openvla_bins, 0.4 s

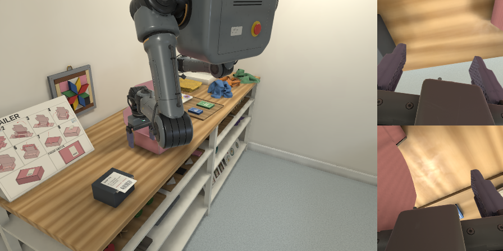R -112 -158 1565, -4 89 46, -61 -38 70, 85. L -201 65 1121, -3 88 47, 76 -28 59, 94. Base. Camera 1586, 3 -88 -47

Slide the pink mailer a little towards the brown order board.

128 128 128 128 128 128 229 128 128 128 128 128 128 254 139 79 137
